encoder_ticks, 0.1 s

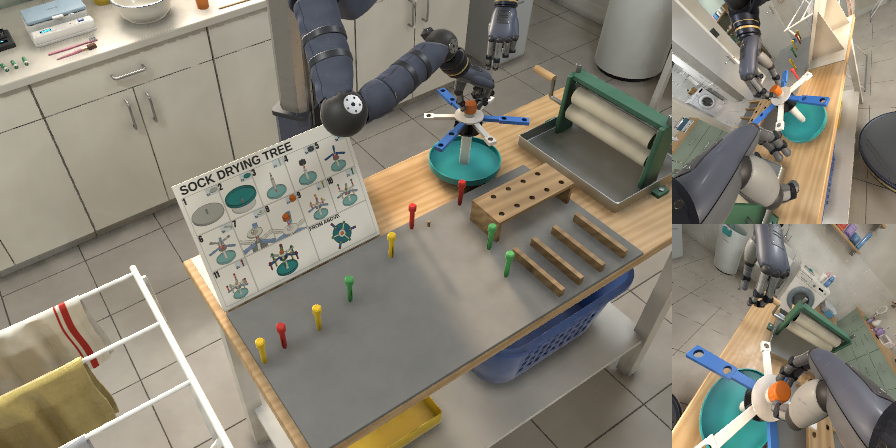R joints 39 43 -70 124 33 -62 32, 405 -63 1062, -1 0 -100, 71 70 -1, 23, tips 14 28 124, 24 66 125, 6 66 125, -10 42 56, -22 41 51. L joints 21 49 -38 115 74 -66 -38, 405 158 1062, 0 0 -100, -20 98 0, 35, tips 15 -22 124, 23 -72 125, 6 -72 125, -10 -40 66, -21 -39 60. Torso joints 937. Base. Camera 684 -1387 1984, -32 63 -71, 91 41 -5
2495,2541,1250,3459,2425,1339,2412,23,14,28,124,24,66,125,6,66,125,-10,42,56,-22,41,51,2288,2610,1610,3359,2886,1293,1614,35,15,-22,124,23,-72,125,6,-72,125,-10,-40,66,-21,-39,60,937,0,0,2048

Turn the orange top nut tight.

2418,2457,1283,3488,2214,1127,2675,8,17,44,119,23,57,123,6,59,123,-10,42,56,-21,41,51,2288,2610,1610,3358,2886,1294,1613,35,14,-21,124,23,-72,125,6,-72,125,-10,-40,66,-21,-39,60,937,0,0,2048
